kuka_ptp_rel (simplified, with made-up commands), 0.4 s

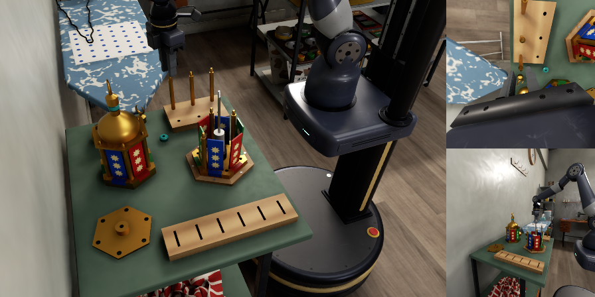R joints 15 32 82 0 66 -35, 506 -122 154, 0 0 -100, -34 94 0, 24. Torso joints 480. Base. Camera 671 752 683, -25 -68 -68, -94 34 0

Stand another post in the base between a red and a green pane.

PTP_REL {A1 -0.01, A2 1.38, A3 1.39, A4 0.00, A5 -2.77, A6 -0.01}
